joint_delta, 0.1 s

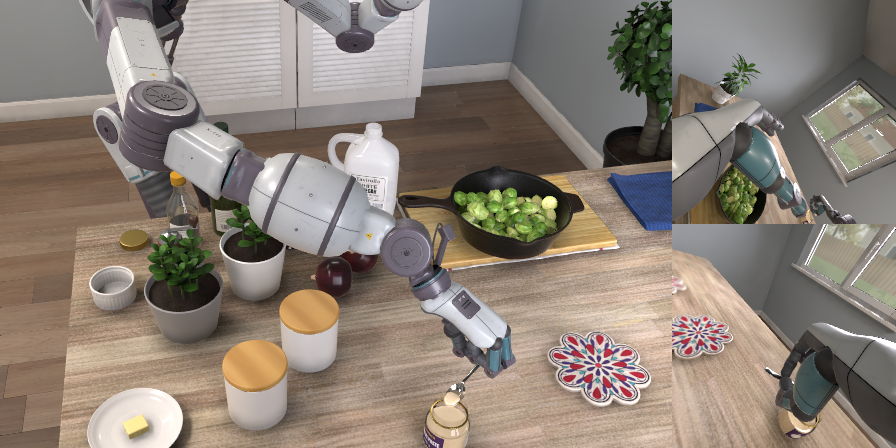R joints 106 42 -101 60 66 -33 49, 999 -396 132, 15 10 -98, 97 -21 13, 0, tips 24 45 133, 28 65 136, 9 55 88. L joints 37 45 17 129 69 -59 85, 651 306 509, 40 -90 -16, -91 -42 6, 119, tips 21 13 152, 30 -130 154, 6 -130 154. Torso joints 473. Camera 1230 -1249 1067, -42 68 -61, 84 54 2

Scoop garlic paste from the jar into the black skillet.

R502502501512494496505500t501503499i501497499m500500500
